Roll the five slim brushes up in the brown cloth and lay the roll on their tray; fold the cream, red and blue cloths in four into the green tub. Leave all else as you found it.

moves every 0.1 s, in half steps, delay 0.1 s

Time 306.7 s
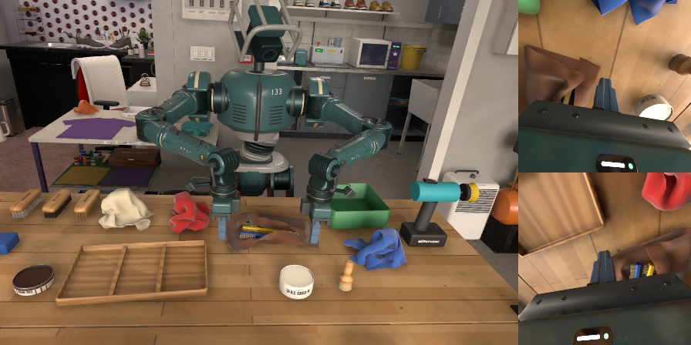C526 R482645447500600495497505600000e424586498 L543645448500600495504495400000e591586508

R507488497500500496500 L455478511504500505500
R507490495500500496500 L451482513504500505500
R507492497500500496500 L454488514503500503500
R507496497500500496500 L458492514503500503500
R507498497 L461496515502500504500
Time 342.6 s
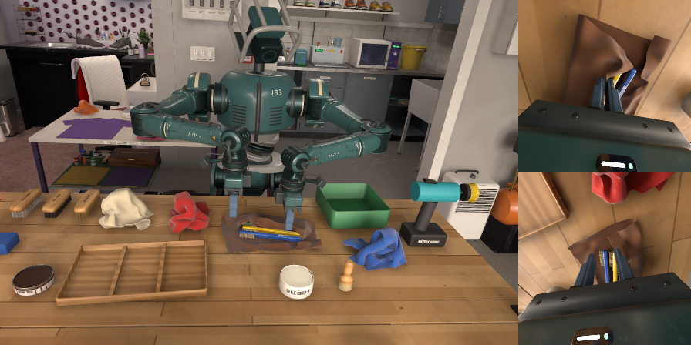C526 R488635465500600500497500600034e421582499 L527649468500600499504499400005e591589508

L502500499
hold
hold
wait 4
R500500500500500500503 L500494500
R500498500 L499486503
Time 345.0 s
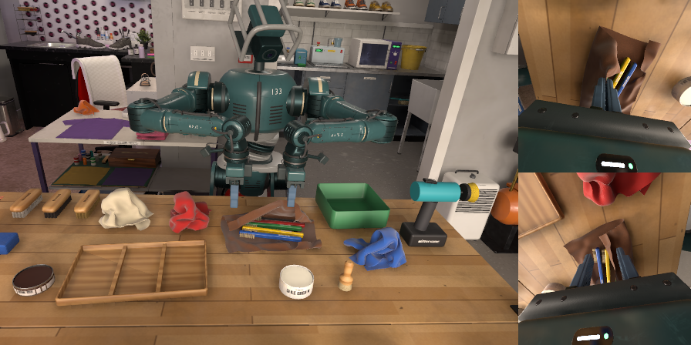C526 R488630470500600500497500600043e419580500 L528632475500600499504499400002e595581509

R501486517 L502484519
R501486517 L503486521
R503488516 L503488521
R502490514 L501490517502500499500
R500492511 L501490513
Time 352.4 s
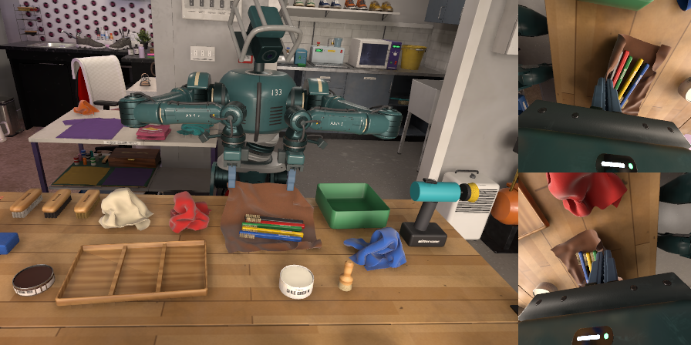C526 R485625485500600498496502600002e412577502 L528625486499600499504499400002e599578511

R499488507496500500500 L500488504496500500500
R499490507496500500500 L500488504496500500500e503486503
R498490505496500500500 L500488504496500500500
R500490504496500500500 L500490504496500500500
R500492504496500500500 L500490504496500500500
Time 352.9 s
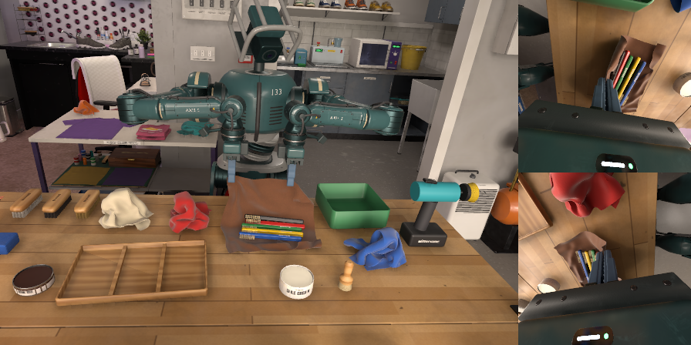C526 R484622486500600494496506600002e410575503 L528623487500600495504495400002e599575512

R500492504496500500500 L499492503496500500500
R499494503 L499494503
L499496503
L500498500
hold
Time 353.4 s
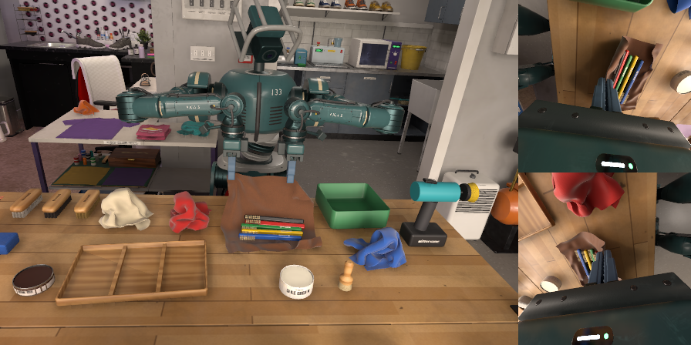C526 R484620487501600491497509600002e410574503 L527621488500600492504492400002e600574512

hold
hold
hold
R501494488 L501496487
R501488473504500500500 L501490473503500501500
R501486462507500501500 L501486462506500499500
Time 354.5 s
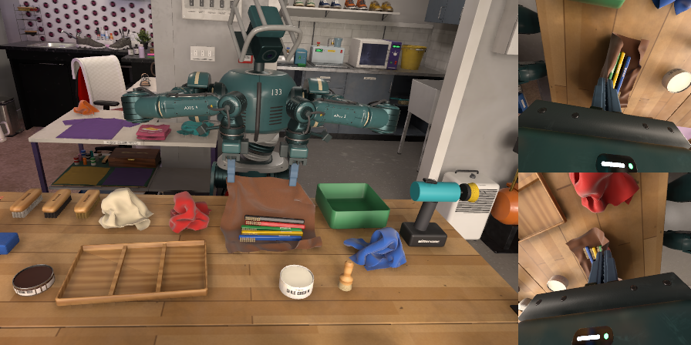C526 R485616474500600499497501600002e415573501 L528617475499600499504499400002e595574509

R501504452512500501500e533494490 L502502451513500499500
R501504454513500501500 L502502451513500501500
R501502458511500500500 L501504458512500501500e462494484
R501502467509500500500 L502504469509500500500
R501502482 L501500482
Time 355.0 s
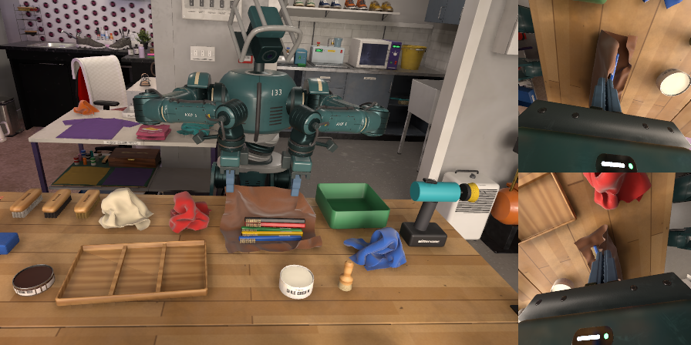C526 R485617461500599511497489599002e424573498 L528617462499599512503512401002e585574505

hold
L500500500
hold
hold
hold
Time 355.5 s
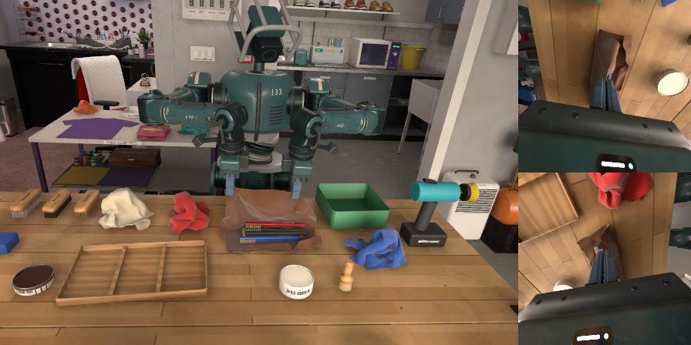C526 R485617459499599513497487599002e427573498 L528618460499599513503513401002e583574504

R500500500502500499500
hold
L500500500502500499500
hold
R499498498 L499498498
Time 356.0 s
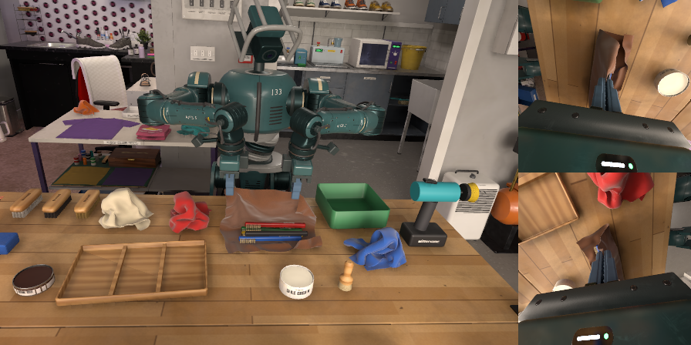C526 R485617459500599514497486599002e427573498 L528618460499599514504514401002e583574504

R501496493 L500496491
R501494487 L500492485
R500494480 L500488480
R499494478 L501488478
R501492478 L501488478
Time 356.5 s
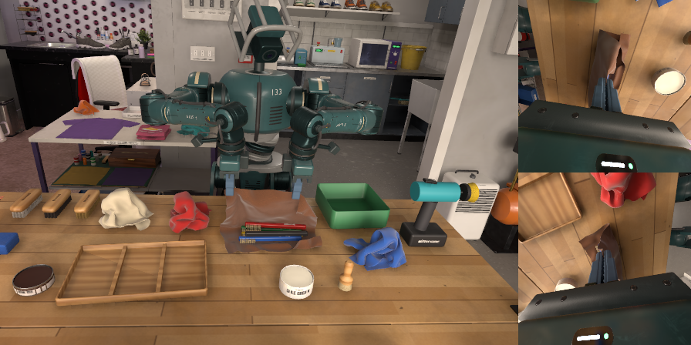C526 R485616457500599514497486599002e429573497 L528616458499599514504514401002e580573503

R500492480 L499488478
R500494485 L501490482
R500498489 L499494487
hold
hold
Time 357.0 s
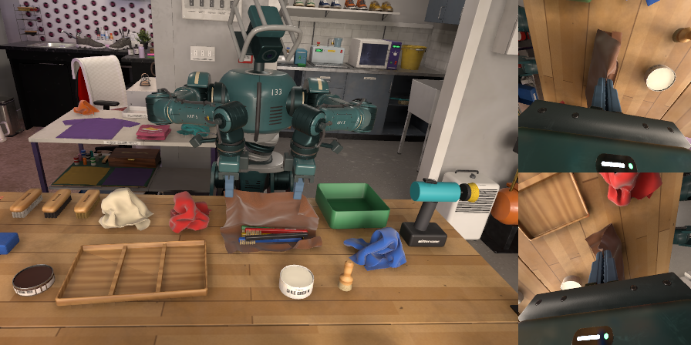C526 R485615452500599514497486599002e433572497 L528613452499599514504514401002e575571502

R500500500
hold
hold
hold
hold
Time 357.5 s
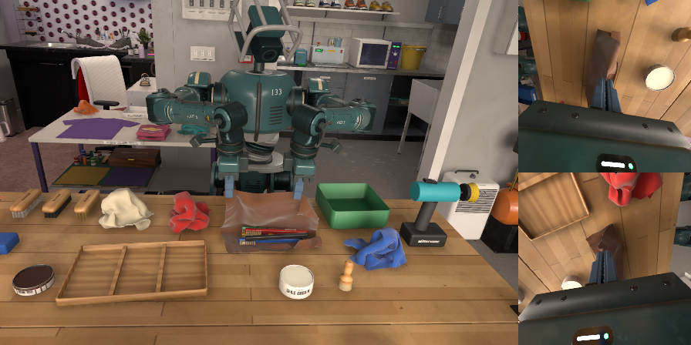C526 R485615451500599514497486599002e433572497 L528613452499599514504514401002e575571502

hold
hold
hold
hold
hold
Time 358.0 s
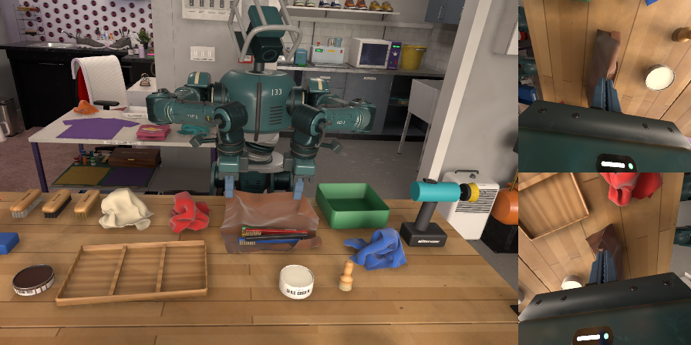C526 R485615451500599514497486599002e433572497 L528613452499599514504514401002e575571502

hold
R500506491498500501500 L502504490498500501500
R501512482496500500500 L503510481496500500500
R501518478496500500500 L501516473496500500500
R501520473494500501500 L502520469494500501500
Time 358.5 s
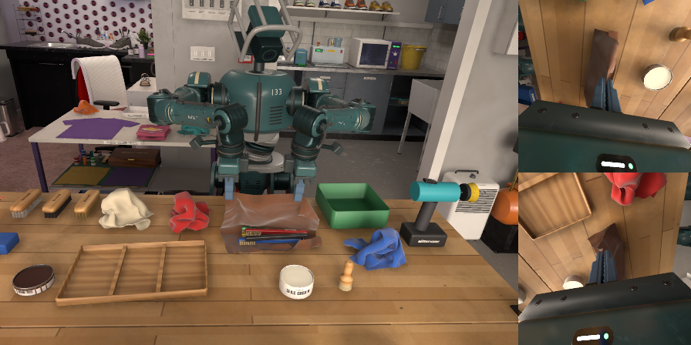C526 R486616450500599512497488599002e434572497 L529614450499599513504513401002e574572502

R501522471493500499500 L503522468493500499500
R501522473493500499500 L502522471491500500500
R501524473491500500500 L501524473491500500500
R502526475491500500500 L503526472491500500500
R500528476489500500500 L503528472491500500500
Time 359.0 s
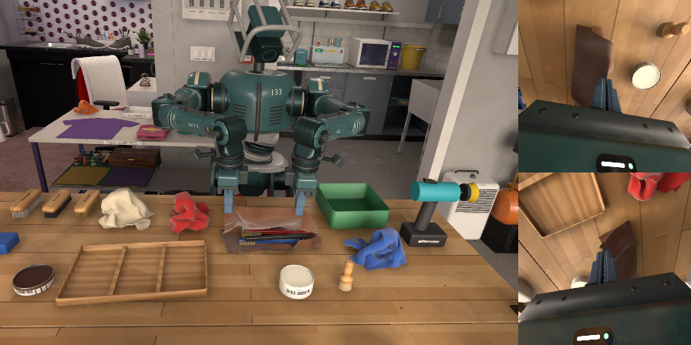C526 R486621443500600507497493600002e437575496 L529619442499600507504507400002e571574501

R498530477489500500500 L502530475491500500500
R499530478491500500500 L501532478489500500500
R500530480491500500500 L502532479489500500500
R501530482491500500500 L503534481491500500500
R502532484491500500500 L502536484493500499500
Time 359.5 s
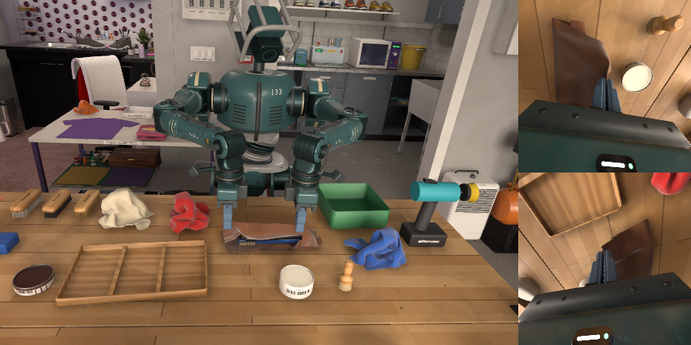C526 R486630436500600497497503600002e438579496 L530628435500600497503497400002e570578501

R501534487494500501500 L501536487493500499500e502512499
R500534489494500501500 L501536487494500501500e503508503
R500532491494500501500 L501534488494500501500e503510501
R499530494496500500500e496506500 L500532491494500501500e503518501
R500528496496500500500e495506502 L500528496
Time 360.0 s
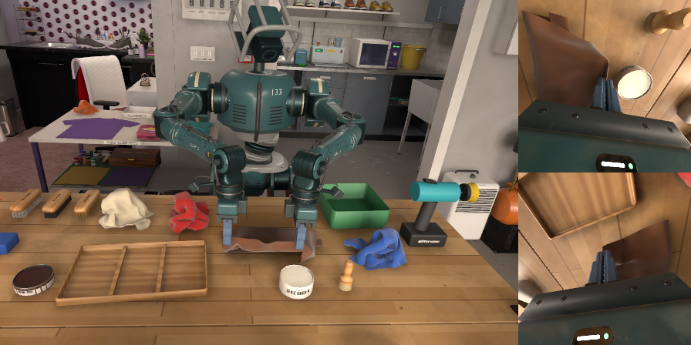C526 R486638433500600491497509600002e438583496 L531637431500600491504492400002e569582501

R501524497 L501528497
R500526500497500499500 L501526497497500499500
R499524498 L499526498497500499500
R499520498 L500520500
R500514500 L500514500498500501500
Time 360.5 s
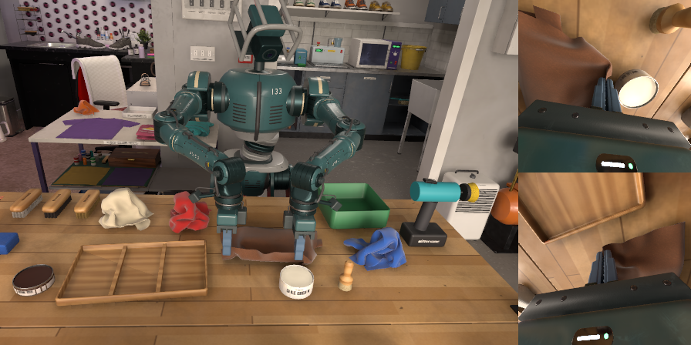C526 R486646432500599488497512599002e437586496 L531645430500599489503489401002e570586501

R500506500 L500508500
R500502500
hold
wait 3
R501500497498500501500
R499500494
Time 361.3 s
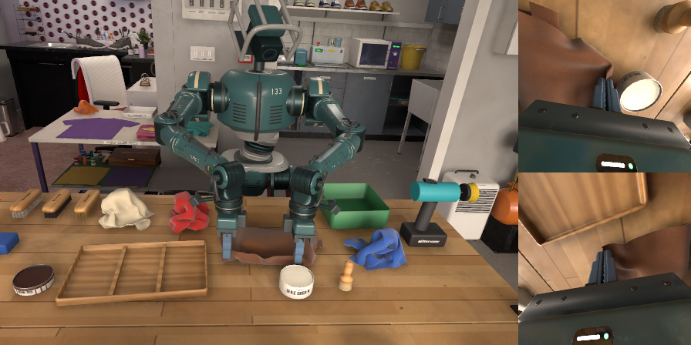C526 R486648432500599488497512599002e438587496 L531648430500599488503488401002e570587501

R500502489496500500500
R501502488
R500502489496500500500
R500500489496500500510
R500502491497500499506
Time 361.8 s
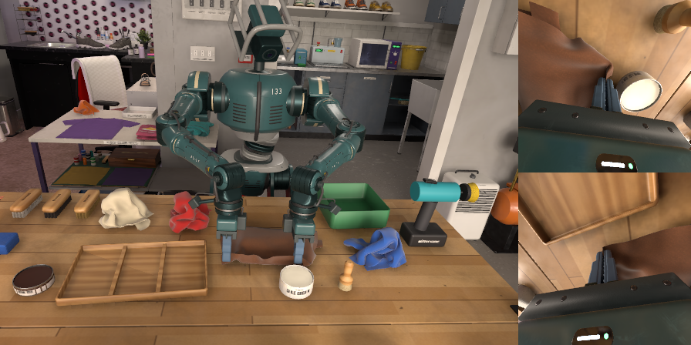C526 R486649429500599485497515599002e439587496 L531648430500599488503488401002e570587501

R501502493497500499508
R501500493
R500500491496500502508
R500500491496500500500
R500500491496500500500
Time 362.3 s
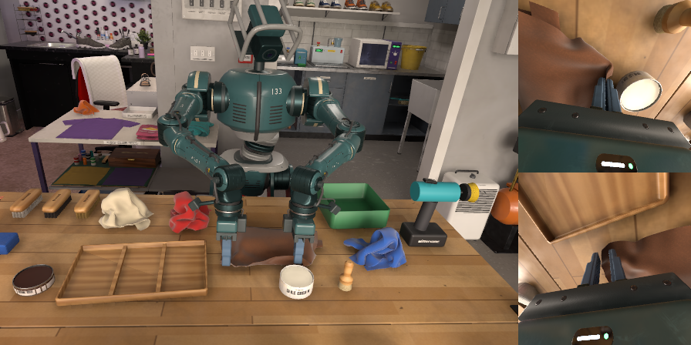C526 R487649427500598482497518598018e440588496 L531648430500599488503488401002e570587501

R500502489496500500500
R501502487496500500503
R499502483496500500500
R500500480494500501500
R502500484
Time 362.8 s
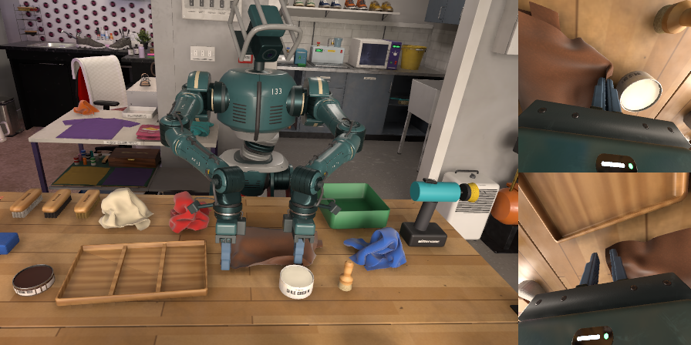C526 R486649423501597478497522597021e441588496 L531648430500599488503488401002e570587501

R501500488497500499504
R500494496
R500488500
R499478503
R499474503501500502505
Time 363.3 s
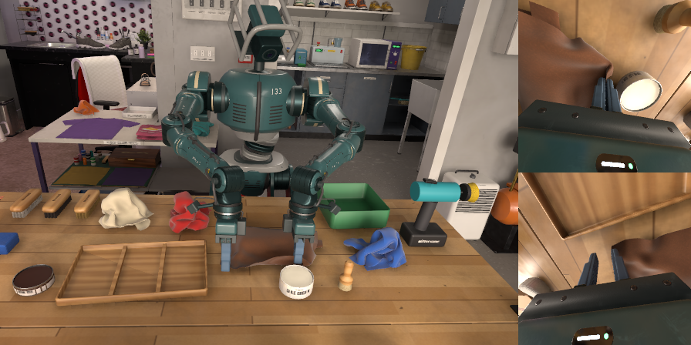C526 R487648421501597476497524597025e443588496 L531648430500599488503488401002e570587501

R499472503503500501500
R501474506502500499503
R500478511504500500500
R501480517507500501503
R502482525509500500500
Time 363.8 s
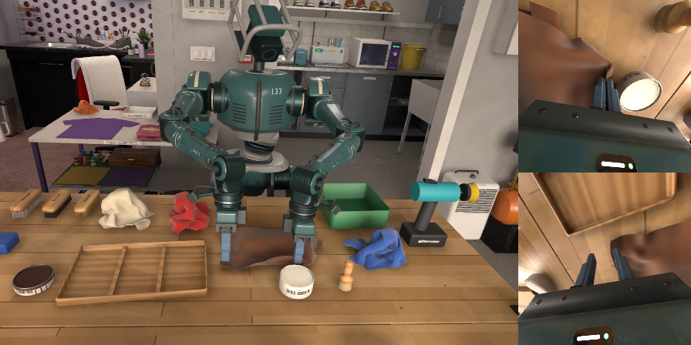C526 R486641423501598478497522597033e442584496 L530648430500599488503488401002e570587501

R501482532509500500503e480482500
R502484539511500500500
R502486540511500500503
R504490540511500500500
R501494537511500500500
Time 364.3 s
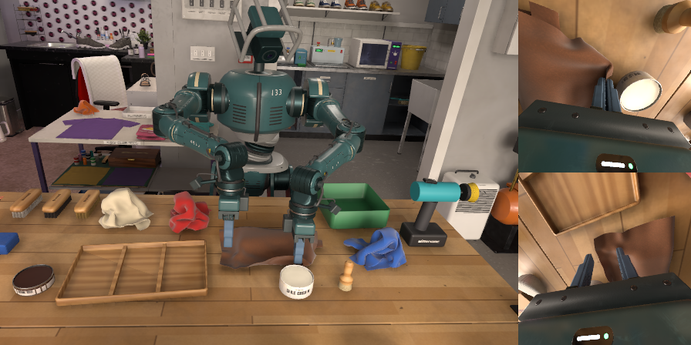C526 R487636433500599487497513599042e437581496 L531648430500599488503488401002e570588501

R501500532509500500500
R500508530509500500500
R503514531509500500500
R502516530507500501500
R501518528506500499500
